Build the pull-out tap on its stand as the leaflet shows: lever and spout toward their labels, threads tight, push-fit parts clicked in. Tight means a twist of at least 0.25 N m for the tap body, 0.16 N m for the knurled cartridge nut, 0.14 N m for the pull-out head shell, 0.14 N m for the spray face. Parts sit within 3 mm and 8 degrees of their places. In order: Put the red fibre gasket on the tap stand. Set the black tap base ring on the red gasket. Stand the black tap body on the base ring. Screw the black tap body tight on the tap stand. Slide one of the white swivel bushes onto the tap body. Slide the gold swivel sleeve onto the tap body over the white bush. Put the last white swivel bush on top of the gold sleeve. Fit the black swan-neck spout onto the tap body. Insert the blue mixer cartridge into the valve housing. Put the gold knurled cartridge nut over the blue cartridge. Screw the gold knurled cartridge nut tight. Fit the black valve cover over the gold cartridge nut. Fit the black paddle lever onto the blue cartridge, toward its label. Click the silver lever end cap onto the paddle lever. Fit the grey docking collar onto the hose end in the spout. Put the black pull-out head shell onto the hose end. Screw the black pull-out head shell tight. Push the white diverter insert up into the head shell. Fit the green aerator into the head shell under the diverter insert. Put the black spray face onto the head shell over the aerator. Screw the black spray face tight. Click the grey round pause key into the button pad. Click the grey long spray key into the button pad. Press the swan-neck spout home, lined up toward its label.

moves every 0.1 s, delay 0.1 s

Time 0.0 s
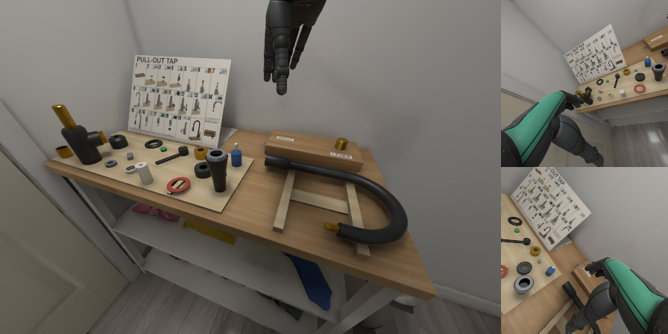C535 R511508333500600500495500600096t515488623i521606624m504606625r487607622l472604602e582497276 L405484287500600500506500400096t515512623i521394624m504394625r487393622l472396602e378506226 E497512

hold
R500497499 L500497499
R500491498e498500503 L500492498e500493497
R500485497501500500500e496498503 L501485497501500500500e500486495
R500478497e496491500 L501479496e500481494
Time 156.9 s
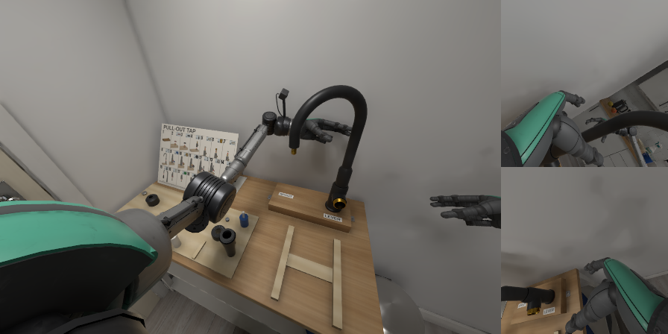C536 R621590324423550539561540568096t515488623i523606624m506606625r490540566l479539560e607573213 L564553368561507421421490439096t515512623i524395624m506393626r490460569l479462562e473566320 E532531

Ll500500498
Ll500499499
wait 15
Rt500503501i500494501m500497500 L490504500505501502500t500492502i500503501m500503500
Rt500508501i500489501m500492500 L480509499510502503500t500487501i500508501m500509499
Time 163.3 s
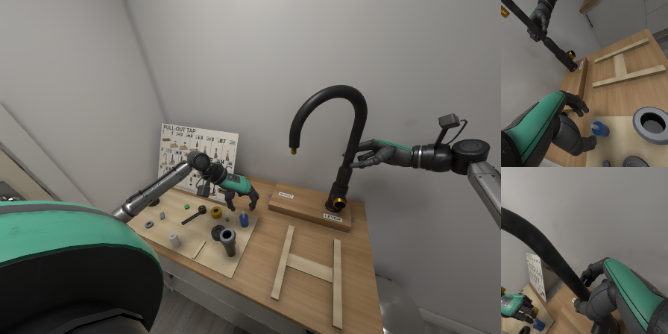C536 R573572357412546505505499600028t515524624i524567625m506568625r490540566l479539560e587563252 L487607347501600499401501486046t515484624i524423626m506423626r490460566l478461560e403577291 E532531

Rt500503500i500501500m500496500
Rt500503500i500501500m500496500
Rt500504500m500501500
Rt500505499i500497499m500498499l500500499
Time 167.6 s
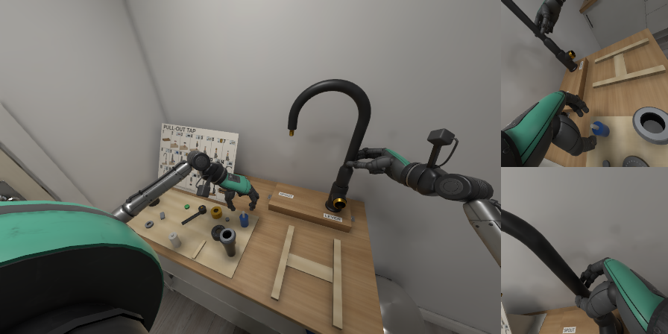C536 R574572357426540553558499581020t516530624i524565625m507564625r490543556l478542551e591583231 L487606347501600499401501486046t515484624i524423626m506423626r490460566l478461560e404577291 E532531

R501512500
R500514501
R500517501
R500519501t502534484i496482493
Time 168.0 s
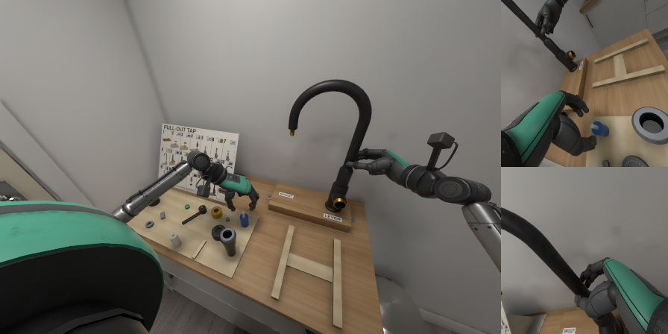C536 R574573357426539554558498581019t518531623i525565625m508565625r490543556l478542551e591583231 L488606347501600499401501487046t515484624i524423626m506423626r490460566l478461560e404577292 E532531

R500521501
R500522501
R500522501
R499523502
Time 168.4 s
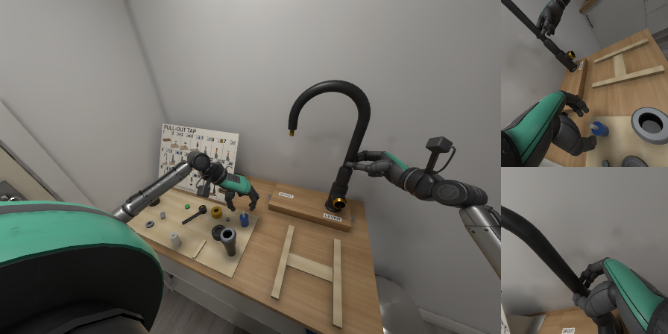C535 R574574357426538555558497581019t523531623i525566625m508564624r490543556l478542551e591584231 L488606347501600499401501487046t515484624i524423626m506423626r490460566l478461560e404577292 E532531

R499522502
R499521502
hold
hold
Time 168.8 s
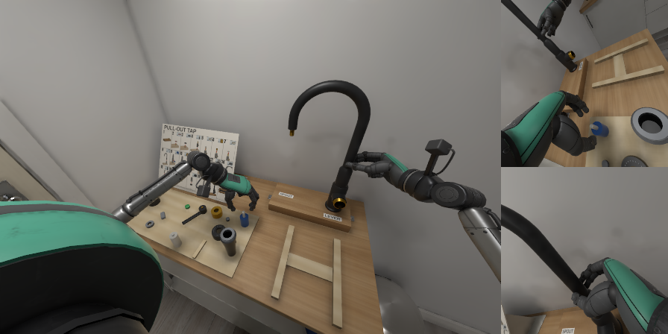C535 R575575357426538555558497581019t525531623i525566625m508564624r490543556l478542551e591584231 L488606347501600499401501487046t515484624i524423626m506423626r490460566l478461560e404577292 E532531

hold
R499516502
R499512502
R499507502 L501501502
R499503502
R499499502
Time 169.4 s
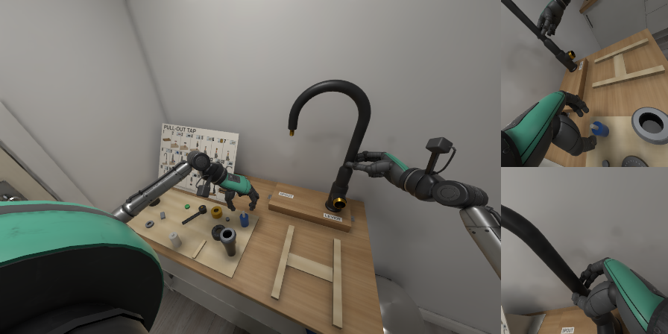C536 R574575357426539554558498581019t524531623i525566625m507564624r490543556l478542551e591584230 L487606347501600499401501486046t515484624i524423626m506423626r490460566l478461560e404577292 E532531

R499496502
R499494501
R499492501t499534485
hold
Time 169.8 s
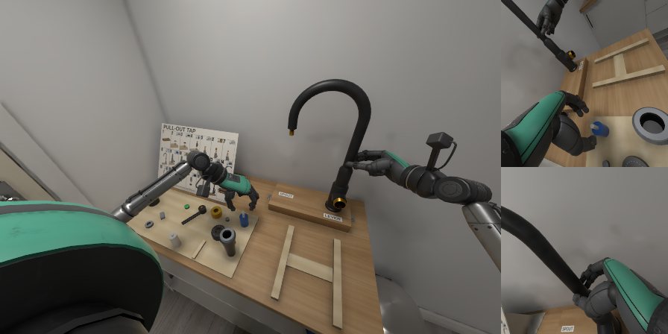C536 R574574356426541553558500581019t521531623i524565625m507564624r490543556l478542551e591583230 L487606347501600499401501486046t515484624i524423626m506423626r490460566l478461560e403577291 E532531

hold
Rt501535484i498482494m499484493
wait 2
R499495501
R499498501t502535483
R499499501
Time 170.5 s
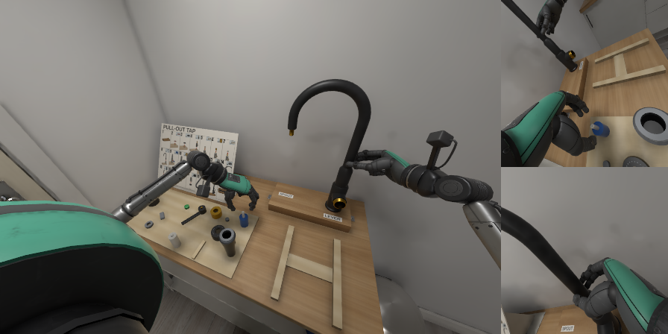C536 R574574356426541553558500581019t521530624i524565625m507563624r490543556l478542551e591583231 L487606347501600499401501486046t515484624i524423626m506423626r490460566l478461560e403577291 E532531

R499500501
R499500501
hold
hold
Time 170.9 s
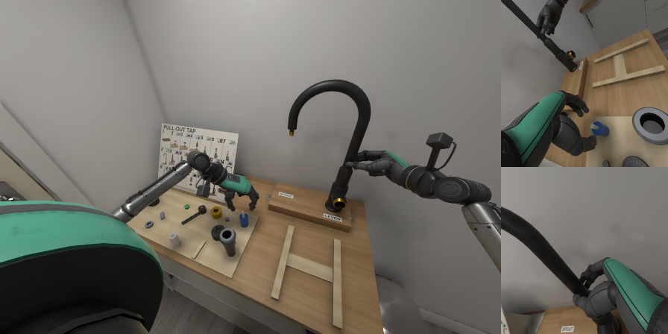C536 R574574356426540553558500581019t522530624i524565625m507563624r490543556l478542551e591583231 L487606347501600499401501486046t515484624i524423626m506423626r490460566l478461560e403577291 E532531

L500506501
L500512501
L500517501
Rt502535483 L500519501501501500500
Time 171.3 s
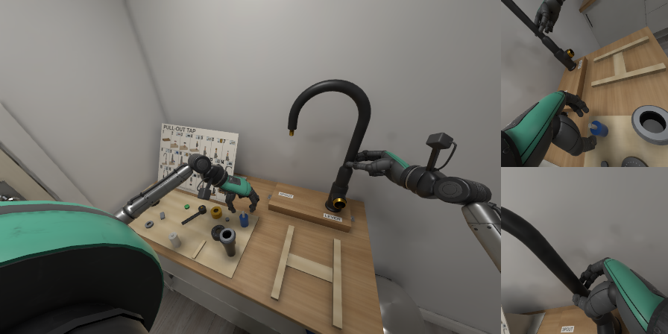C536 R574574356426540553558500581019t522530624i524565625m507563624r490543556l478542551e591583231 L488610347501600499401501486046t515484624i524423626m506423626r490460566l478461560e404577291 E532531

L500519501
L500517500
L500515500
L500512500
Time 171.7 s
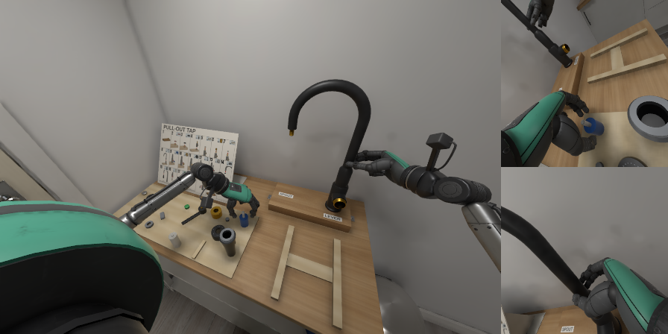C536 R574574356426540553558499581019t522530623i524565625m507563624r490543556l478542551e591583231 L488618347501600499401501487046t515484624i524423626m506423626r490460566l478461560e404580288 E532531

L499507500
hold
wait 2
Lt500495500i500505500m500505500
Rt503536483
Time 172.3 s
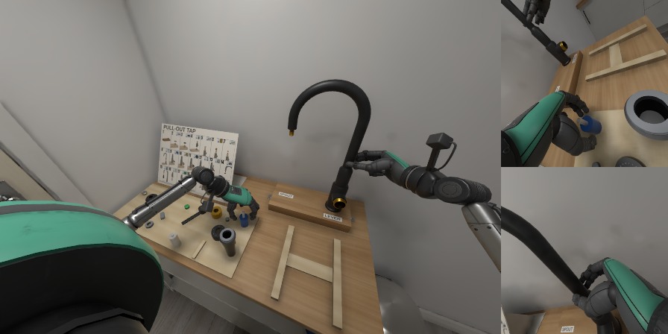C536 R574574356426540553558499581019t522530623i524565625m507563624r490543556l478542551e591583231 L487620347501600500401501487046t515483624i524423626m506423626r490460566l478461560e404580288 E532531

Lt500495500i500506500m500506500
Lt500496500i500506500m500506500
Lt500496500i500506500m500506500
Lt500496500i500506500m500506500
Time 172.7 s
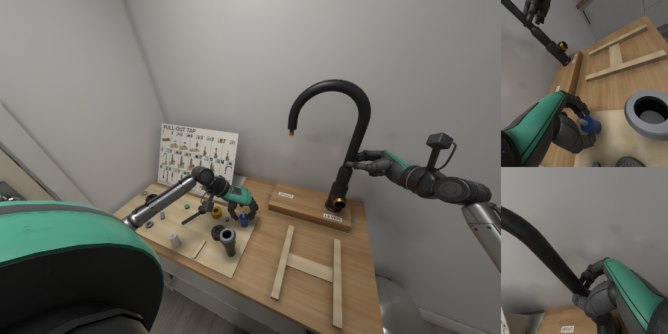C536 R574574356426540553558499581019t523530624i524565625m507563624r490543556l478542551e591583231 L487620347501600500401501487031t515477624i524431626m506431626r490460566l478461560e404580288 E532531

Lt500496500i500506500m500506500
Lt500499500i500501500m500501500
Lt501490498i499504499m500504498r500500498l501500499
Lt501481495i499508497m500508496r500500497l501500497
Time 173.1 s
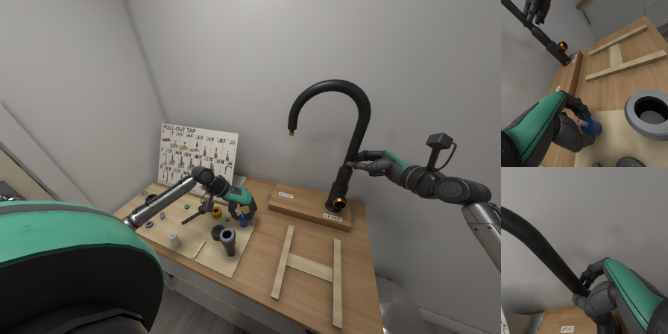C536 R574574356426540553558499581019t523530624i524565625m507563624r490543556l478542551e591583231 L487620347501600500401501487027t515477625i524435626m506434626r490460566l478461560e404580288 E532531

Lt502476492i498511496m499511495
Lt502477493r500500497l500500497
Lt502477493i498512497m499512496r500500497
Lr500500497l500500498
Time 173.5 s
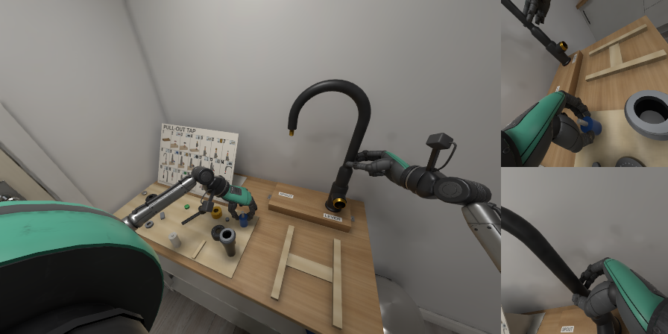C536 R574574356426540553558499581019t523530624i524565625m507563624r490543556l478542551e591583231 L487620347501600500401501487024t515474624i523435625m506435625r490460563l479461557e404580288 E532531

Lr500500497l501499498
hold
Rt504536482i497482493 L500499500i499512496r500499497l500499498
L500498500
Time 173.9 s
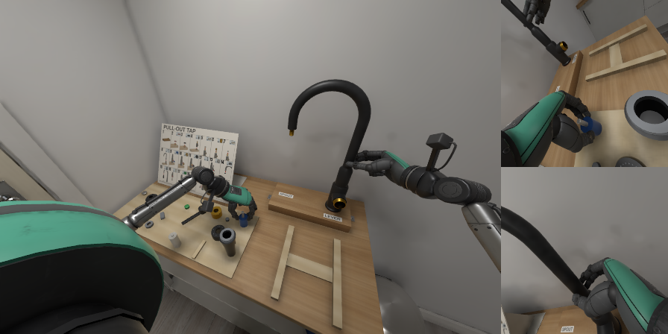C536 R574574356426540553558499581019t523530624i524565625m507563624r490543556l478542551e591583231 L487620347501600500401501487024t515474624i523435626m505435626r491460559l479460554e404580288 E532531

L500495501
L500493501r499499499l500499498
L502488500501500500500
L505481499503501501500
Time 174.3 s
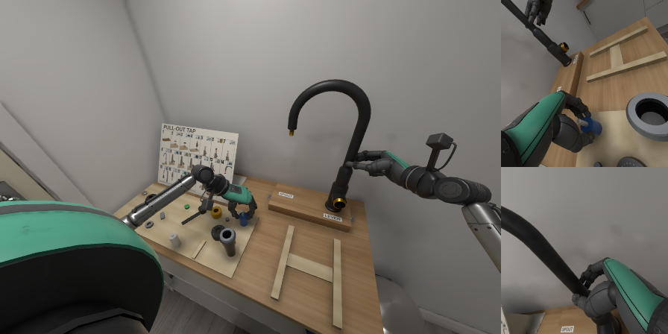C536 R574574356426541553558499582019t523530623i524565625m507563624r490543556l478542551e591583231 L488618347501600500401501487024t515474624i524436625m505435626r490459557l479459552e404580288 E532531

L514482499510503501500r500499499
L527493498518506501500
L540504495527509501500
L550509492533512501500
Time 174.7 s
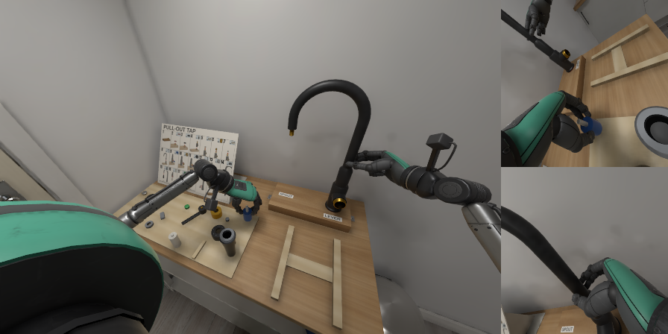C536 R574574356426541553558499581019t523530623i524565625m507563624r490543556l478542551e591583231 L493612347500599514400501492024t515474624i524436625m505435626r490458556l478458551e405579290 E532531

L556508489537513501500e524526494
L560505486539513501500e531532489
L562501482539513501500e536533484
L562496478538513501500e538531481
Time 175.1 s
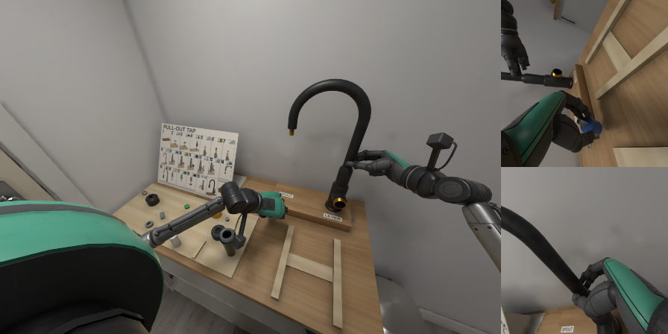C536 R574574356426541553558499582019t523530623i524565625m507563624r490543556l478542551e591583230 L519615344504576565401497510024t515474624i524436625m505435626r490458556l478458551e418592287 E532531

L560494476537513501500
L557493474535512501500
L552492473531511501500t501477493i498508498m501513494r500499500
L546491473527509501500
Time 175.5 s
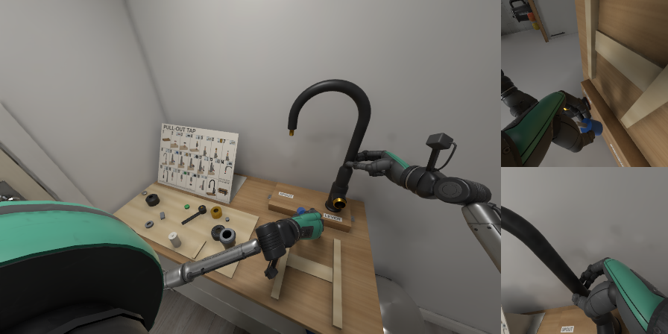C536 R574574356426541553558499582019t523530623i524565625m507563624r490543556l478542551e591583231 L541611337515540590403487522023t516474624i524438625m505434626r490458556l478458551e430600281 E532531

L539492478523508501500
L534494485519507501500
L526496496514505500500
L518497506508503500500t500484496i499504499m499510496
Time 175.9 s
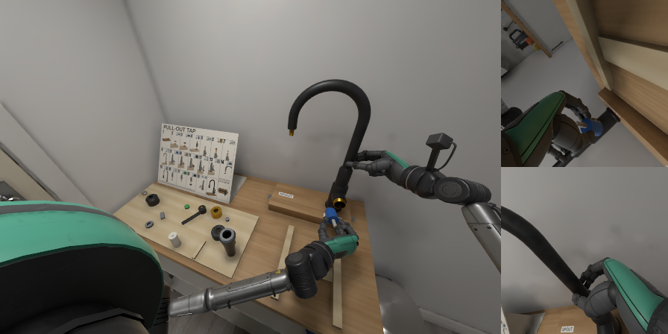C536 R574574356426541553558499582019t523530623i524565625m507563624r490543556l478542551e591583231 L558607329525509597406477526023t516474624i524438625m507434626r490457556l478458551e442604275 E532531

L510498510504502500500t500482495i499505498m499511495
Lt500483496m500511496
L500500502
hold
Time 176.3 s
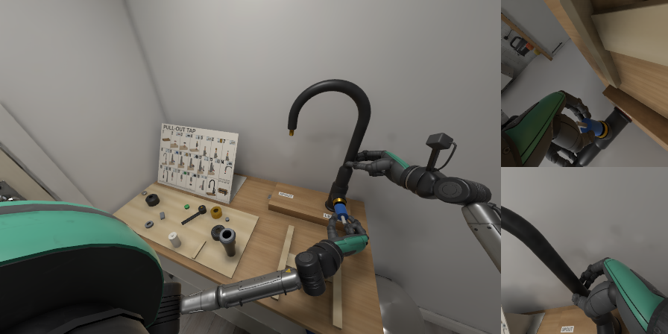C536 R574574356426541553558499582019t523530623i524565625m507563624r490543556l478542551e591583230 L564605331528500596407475527023t516474624i524438625m506434626r490457556l478458551e446605277 E532531

hold
hold
L499502500504502499500
L499504500508503497500
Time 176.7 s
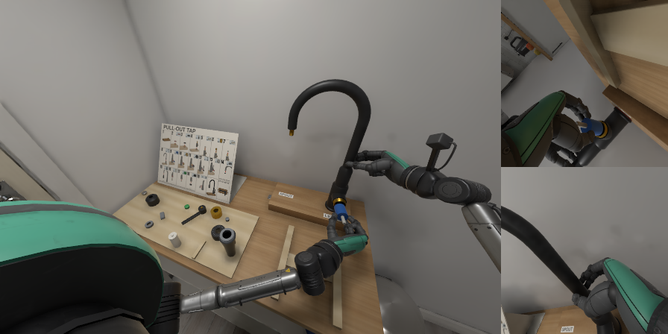C536 R574574356426541553558499582019t523530623i524565625m507563624r490543556l478542551e591583231 L564605331529498596407475527023t516474625i524438625m507434626r490457556l478458551e445605277 E532531

L499505500509503497500
Rt505536482m498484493 L499504499508503497500
hold
L500501500
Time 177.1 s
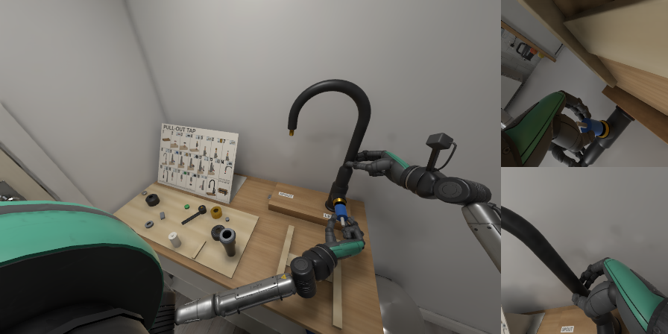C536 R574574356426540553558499582019t523530623i524565625m506563625r490543556l478542551e591583231 L563607331532487594407476528023t516474625i524438625m507434626r490457556l478458551e444606272 E532531

hold
Li498504499m499511495
hold
L500500504501501500500
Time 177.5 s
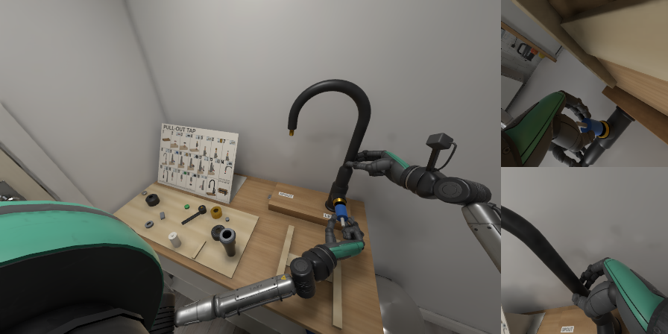C536 R574574356426540553558499582019t523530623i524565625m506563624r490543556l478542551e591583231 L564607331532487594407476528023t516474625i524438625m506434626r490457556l478458551e444606272 E532531

L501500508
L502500508
L502500506
L501499505
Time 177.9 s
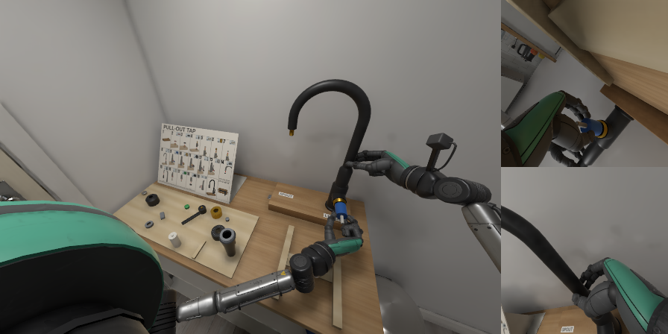C536 R574574356426540553558499582019t523530623i524565625m506563624r490543556l478542551e591583231 L564607333533486594407475529023t516474625i523437625m506434626r490457556l478458551e445605273 E532531

L501499505
L501499505t500482495i499505499m500512496
L502500505t499484496m500511496
Lt499484495
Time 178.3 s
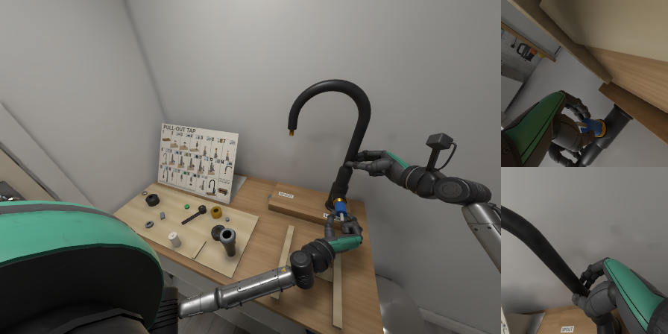C536 R574574356426540553558499582019t523530623i524565625m506563624r490543556l478542551e591583231 L565607335533486594407475529023t516474625i523437625m506434626r490457556l478458551e445605275 E532531

hold
hold
L500499503
L501499506
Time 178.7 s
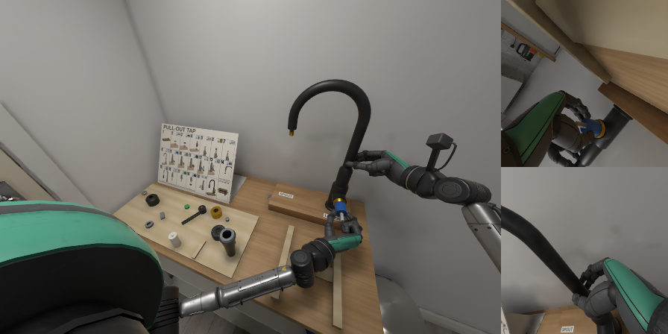C536 R574574356426540553558499582019t523530623i524565625m506563625r490543556l478542551e591583231 L565607335533487594407475529023t515474624i523437625m506434626r490457556l478458551e446605275 E532531

L502500509
L502500510t500483495m500513494
L502499511t500481495i499506498m500514494
L502499511t500478494i499507498
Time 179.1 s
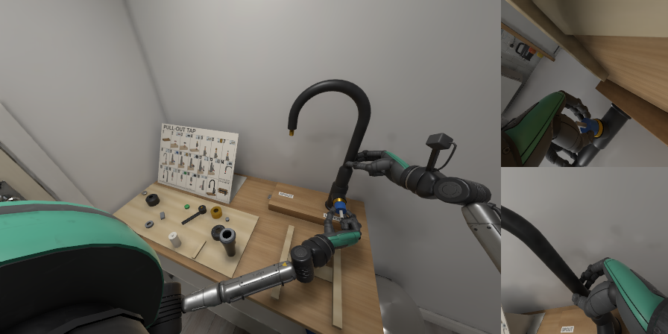C536 R574574356426540553558499582019t523530623i524565625m506563625r490543556l478542551e591583231 L566607339533487593408475529023t515474624i523438625m505434626r490457556l478458551e447605277 E532531

L501499512t500477493i499507498m500515494
L501499513
L501499512
hold
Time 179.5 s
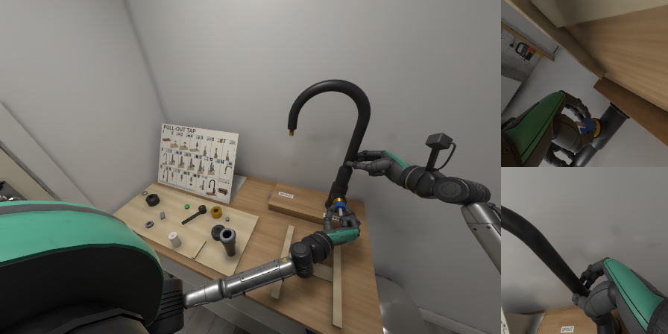C536 R574574357426540553558499582019t523531623i524565625m506564625r490543556l478542551e591583231 L566607341533487593408475529023t515474624i523438625m506434625r490457556l478458551e447604278 E532531

R499500501
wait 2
L499499508
L499499509
L500500509
L501501508
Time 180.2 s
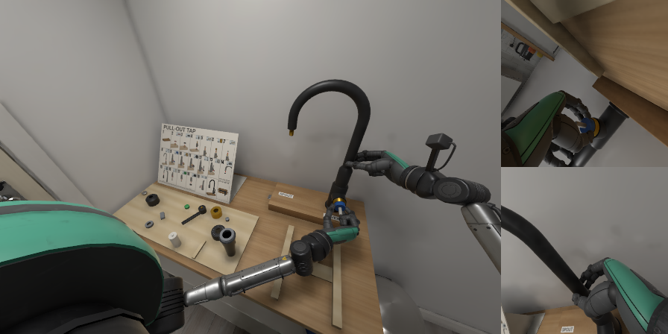C536 R574574357426540553558499582019t523531623i524565625m506564625r490543556l478542551e591583231 L566607341533487593408475530023t514473624i523438625m506434625r490457556l478458551e447604279 E532531

L502500506
L502499506
L501497507
L500497507
